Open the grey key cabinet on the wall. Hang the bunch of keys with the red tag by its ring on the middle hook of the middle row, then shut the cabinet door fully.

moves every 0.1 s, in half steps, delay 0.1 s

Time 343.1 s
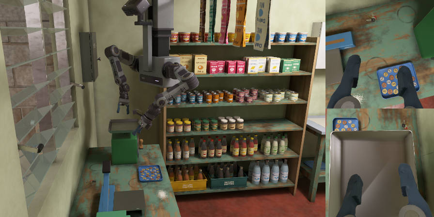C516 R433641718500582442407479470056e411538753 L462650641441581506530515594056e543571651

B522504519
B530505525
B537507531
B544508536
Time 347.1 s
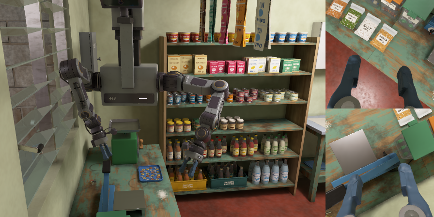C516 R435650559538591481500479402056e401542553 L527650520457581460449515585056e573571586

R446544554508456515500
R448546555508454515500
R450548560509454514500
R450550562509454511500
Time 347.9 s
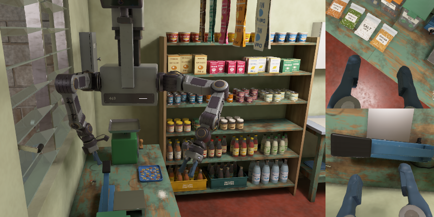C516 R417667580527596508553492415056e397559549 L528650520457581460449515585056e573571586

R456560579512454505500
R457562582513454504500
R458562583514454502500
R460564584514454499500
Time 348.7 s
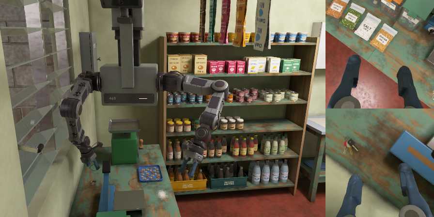C516 R404690609515593535589503454056e399590553 L528650519457581460449515585056e573571586

R466574601517456493500
R469576604518456492500e522600562
R469578607518456492500
R470574602518460492500
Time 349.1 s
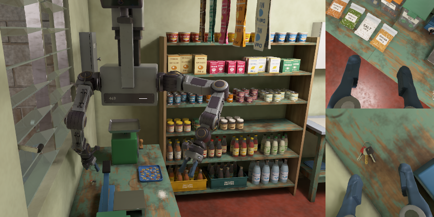C516 R398703626509588547598502479056e402607563 L527650519457581460449515585056e573571586

R480552573511472494500
R488526538505484497500
hold
hold
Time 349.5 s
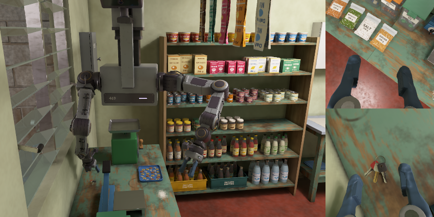C516 R395709635505585553600500492056e403615571 L527650519457581460449515585056e573571586

hold
R499526489500498500474
R499550480500496500461
R499566477
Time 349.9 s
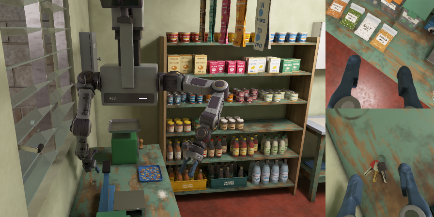C516 R395713634504585553600500493053e403616572 L527650519457581460449515585056e573571586

R499564480500496500500
R498558487
R498552493499498501500
R500534497
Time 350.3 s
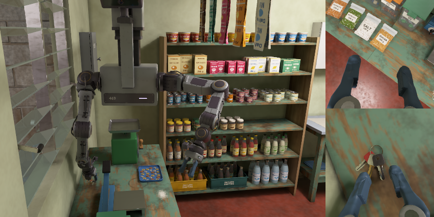C516 R395723632503585553600500494020e402621579 L528650519457581460449515585056e573571586

hold
hold
hold
hold
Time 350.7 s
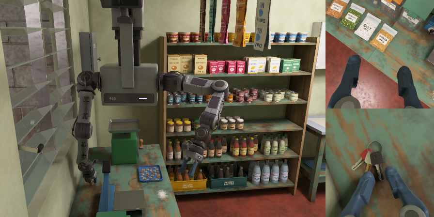C516 R395725631503585553600500495017e402622581 L527650519457581460449515585056e573571586

R500510503
R499518504
R500524506
R500524503
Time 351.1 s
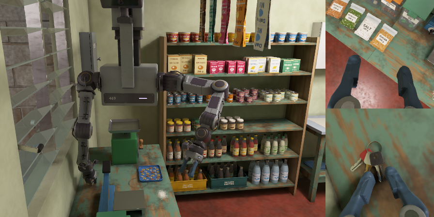C516 R395728632503585553600500495017e401623583 L527650520457581460449515585056e573571586

R500518500
hold
hold
hold
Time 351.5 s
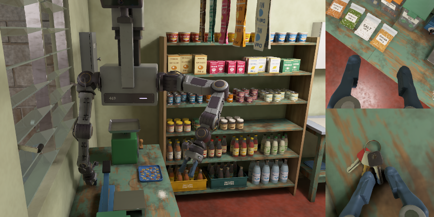C516 R395730632503585553600500495016e401625586 L528650520457581460449515585056e573571586

hold
hold
R499504499500500500492
R499504499500500500492
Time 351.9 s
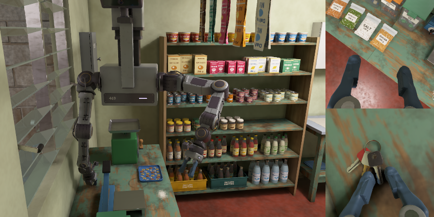C516 R395730632503585553600500495016e401625586 L527650520457581460449515585056e573571586

R499504499500500500492
R500504500500500500486
hold
hold
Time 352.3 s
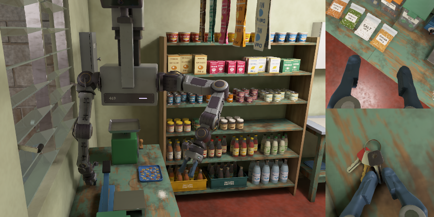C516 R395730632503585553600500495008e401625586 L527650519457581460449515585056e573571586

hold
hold
hold
hold
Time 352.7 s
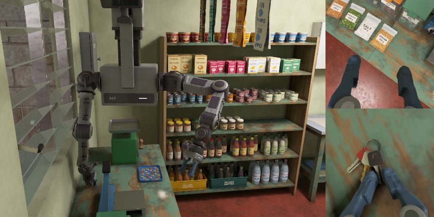C516 R395730632503585553600500495007e401625586 L527650519457581460449515585056e573571586

R500500500
R500486500
R500466500
R500438500
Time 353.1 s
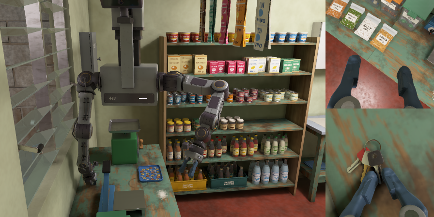C516 R395728632503585553600500495007e401624584 L528650520457581460449515585056e573571586

R500424500
R500440500500500500500
R500466500
hold
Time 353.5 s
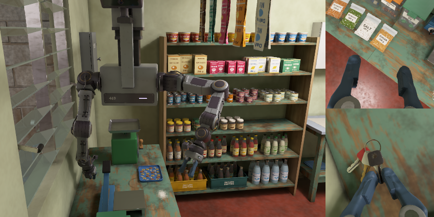C516 R395718632503585552600500495007e403618575 L527650519457581460449515584056e573571586

hold
hold
R508478458493508502500 L470488497492504500500
R515454417485514502500 L442476496482510500497
R520434381479520503500 L417464493474514499500
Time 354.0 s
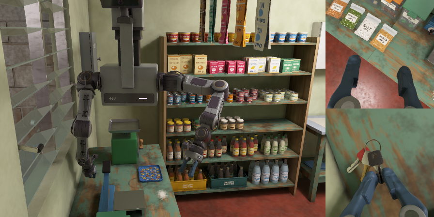C516 R396716629504586551600500493007e403614570 L525649520457580458450517585056e573571586

R523430375477522501500e507410420 L412458494472516499500
R525428375477524501500 L412456494472514499500
R525426375477524501500 L412454494470514500500
R527424374476524500500 L415452494470514497500
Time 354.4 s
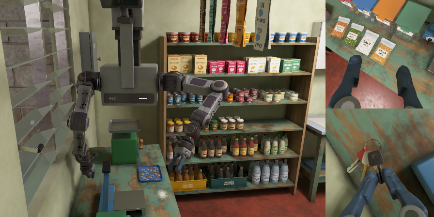C516 R399704608508592538598500480007e404598557 L511642518454573450457531585053e572571583

R527422377477524498500 L416450495470514497500
R528420378476526497500 L418448496470514497500
R530418379476528497500 L419446495470512497500
R530416382473530497500 L420444496469512496500
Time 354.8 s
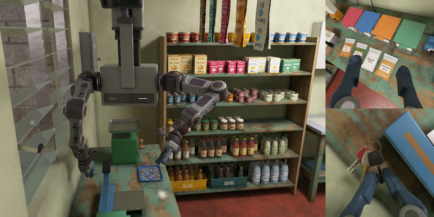C516 R404691588513596524594496466007e403580550 L496634517451564442465547581053e569571579

R532414383473530494500 L422442497469510496500
R533410385473530494500 L423438496468510493500e474506466
R535408386473530492500 L425436497470510495500e472502465
R536404387473532492500 L428436497468510493500
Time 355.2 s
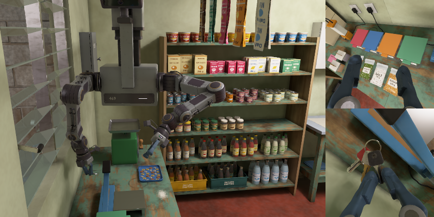C516 R409676568517598506587488452007e403561549 L483624517449555434471562573053e565571573

R538402392471534490500 L430434497468508493500
R539398396471534488500e504400525 L430430497468508493500
R541396400469534486500 L433428497468506493500
R541392406469536483500 L435426498470506492500
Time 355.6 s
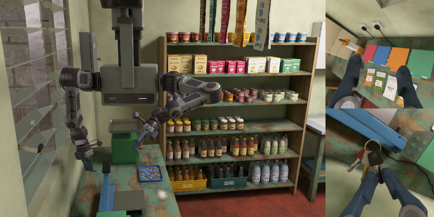C516 R415660550522597486575474440007e403544553 L471612516447544427477575562053e558569566

R543390413468536482500 L438426498470506492500
R544390421468536479500 L438424498470506492500
R545390428469534478500 L440422498470504492500
R545390438469534478500 L442420499470504492500
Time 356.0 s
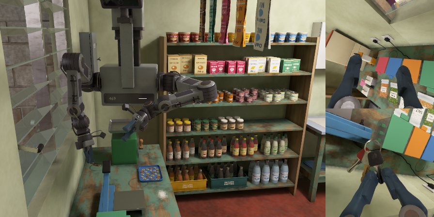C516 R422641536526590464558456432007e404529560 L460600516446533422483586548053e550565560

R542394447472532478500 L448424499470502492500e452472473
R531424466478522483500 L463446499478502494500e466482481
L480470501e482492490
R507488493496504496500 Le496500499
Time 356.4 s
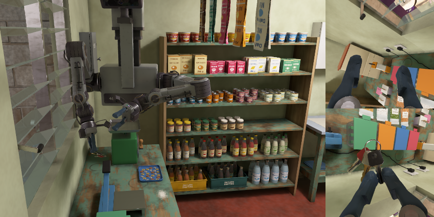C516 R429626528529580447541440432007e406521566 L452588515447523419488593535053e544561556

hold
L500500500
hold
B497500497
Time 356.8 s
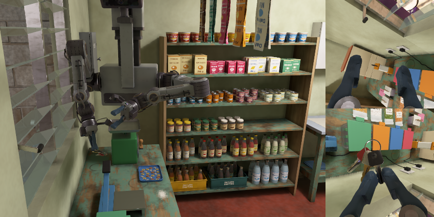C516 R429625527529579446540439432007e406521566 L452588515447523419488593534053e544561556

B489501490
B478504479
B467506467
R500500503 B456508456
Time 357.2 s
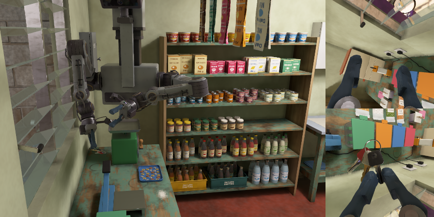C516 R425625537526579444536439430007e404521577 L447588524442523422490593535053e541561559

B447509447
B440511440
B436513436
B433514433
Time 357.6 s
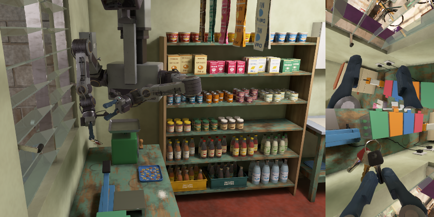C516 R416625568516579441524439425007e402521611 L436588551430523432496593536053e535561570

B433514432
L500500500 B434513434
B438512438
B444511444
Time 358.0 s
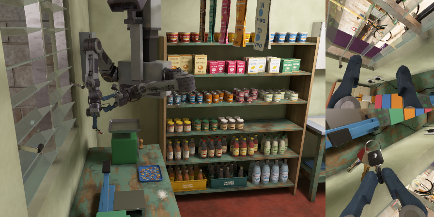C516 R413625604505579439509439421007e407521649 L429588584418523447503593536053e529561584

B452509451
B461507460
B471505471
B483503483
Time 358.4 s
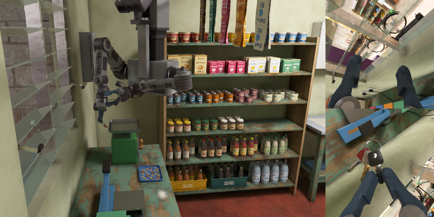C516 R414625627497579439499439421007e414521672 L428588605413523457507593535053e527561593

B493500492
B495495493
B490489486
B483482475
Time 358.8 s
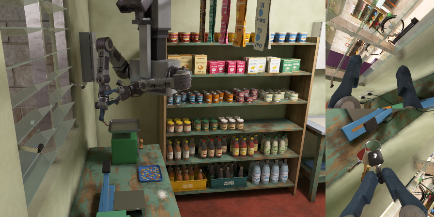C516 R413625633495579439497439421007e414521678 L425588610411523460508593535053e525561595

B475476465
B468471456
B462466448
B458461441
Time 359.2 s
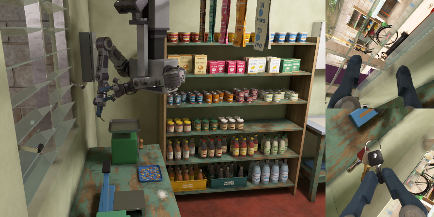C516 R402625659488579440488439422007e409521704 L412588635407523471512593534053e509561608

B454457435
B450455431
B447453428
B446452426
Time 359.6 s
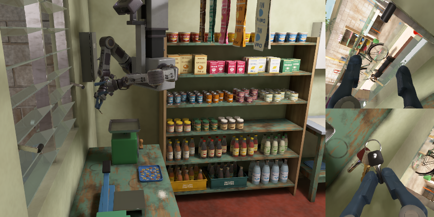C516 R392625704477579443472439426007e408521747 L398588679403523490519593531053e487561634

B446452426
B447453427
B449454430
B452457433
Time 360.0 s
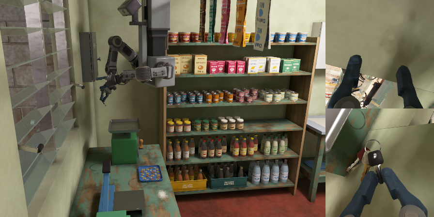C516 R392625754465579450457439433007e416521793 L392588728403523510525593526053e470561665

B456460438
B461464445
B466468452
B472473460
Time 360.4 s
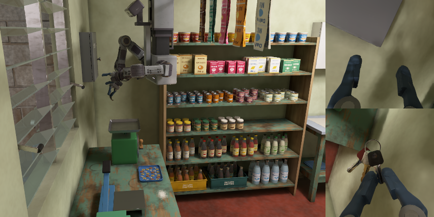C516 R399625792457579456447439441007e429521826 L395588767406523526529593522053e461561691

B479479469
B486486480
B493493490
hold
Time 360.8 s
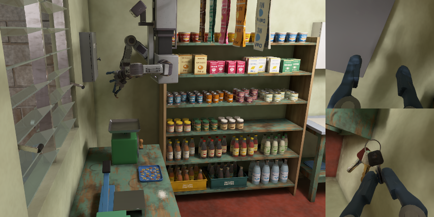C516 R404625807454579459443439445007e436521839 L398588782408523532530593520053e459561702

hold
hold
hold
R498498506497502500500 L498496506
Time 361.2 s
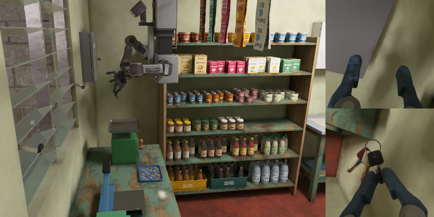C516 R404625807454579459443439445007e436521838 L397588782408523532530593520053e459561702

R486494531486508504500 L492478536496502507500
R472488561474514509500 L483458570492504512500
R462484584464518511500 L477440598490504518500
R459482592458520514500 L476432608487502521500
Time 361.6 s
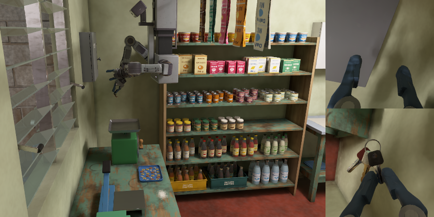C516 R400623814449572453442431456007e431523853 L395582791408519533525595516053e453560710

R460482590457520512500 L479428607486500522500
R458482589455518514500 L481428609486500522500
R460482587454516513500 L482426607486500522500
R460482587454514513500 L482426607486498522500
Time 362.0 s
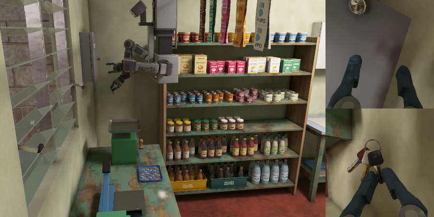C516 R393620829439555443444419482007e431534880 L391570809406510532513599508053e446557728

R461480589452514511500 L483426606486498522500
R464482583455512511500 L483430600487498521500
R477486559469508507500 L490450571491498516500
R489494530483504504500
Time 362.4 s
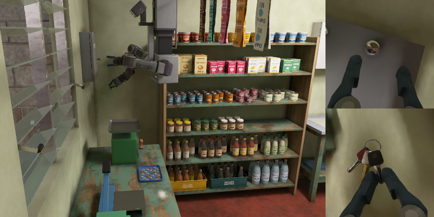C516 R387617843432536436449414507007e436544896 L388559826405501530502600501053e444551746

R498498509 L499490510
hold
hold
hold
hold
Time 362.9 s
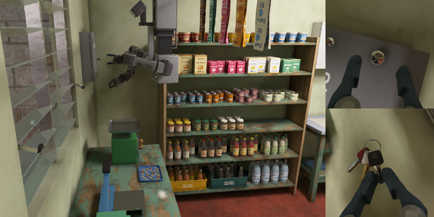C516 R387617844432534435449415509007e437545897 L388557827405500530500600500053e445550748

hold
R499500499 L499500499
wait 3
L467500498
L436502494
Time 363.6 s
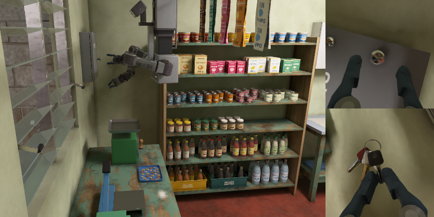C516 R387617844432534435449415509007e437545897 L388558827405500530500600500053e445550747

L416500495
L418500496
L428498506
L440498511
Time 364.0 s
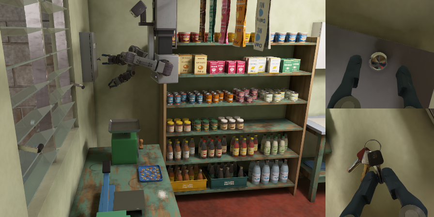C516 R387617844432534435449415509007e437545897 L375558826405500530500600500053e446548751

L459498509
hold
hold
L500500500500502500460
